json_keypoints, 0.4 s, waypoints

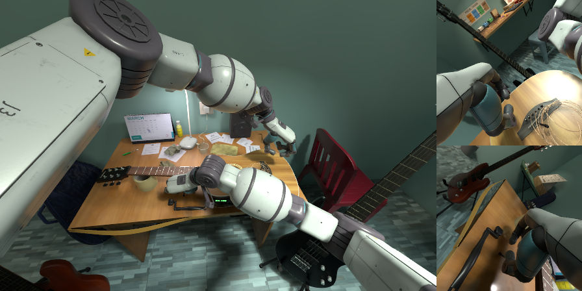R 638 108 38, 38 5 -92, 7 99 9, 7, tips 24 39 133, 26 77 136, 9 55 93. L 691 -307 168, -1 -1 -100, 34 94 -1, 5, tips 24 -40 133, 27 -76 135, 8 -54 93. Base. Head -6 40. Camera 225 -8 636, 76 -8 -64, -10 -99 0
{"right": {"points": [592.5, 102.0, 148.9, 636.9, 95.1, 36.8, 638.9, 121.7, 39.2], "thumb": [23.8, 38.7, 133.2], "index": [26.2, 77.2, 135.7], "middle": [8.5, 54.6, 93.0]}, "left": {"points": [691.5, -306.1, 287.8, 695.0, -295.4, 167.7, 686.5, -318.5, 167.9], "thumb": [24.2, -40.2, 133.5], "index": [26.7, -76.3, 135.4], "middle": [8.4, -54.2, 93.1]}, "base": [0.0, 0.0, 0.000], "head": [-0.100, 0.700]}

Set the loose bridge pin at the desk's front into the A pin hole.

{"right": {"points": [603.6, 93.5, 112.1, 648.7, 92.3, 0.1, 647.2, 118.8, 2.4], "thumb": [23.7, 38.7, 133.2], "index": [25.9, 77.2, 135.7], "middle": [8.5, 54.7, 93.2]}, "left": {"points": [691.9, -306.2, 287.4, 695.3, -295.6, 167.3, 686.9, -318.4, 167.6], "thumb": [24.1, -40.9, 132.8], "index": [26.6, -76.4, 135.5], "middle": [8.2, -54.1, 93.4]}, "base": [0.0, 0.1, 0.000], "head": [-0.101, 0.700]}
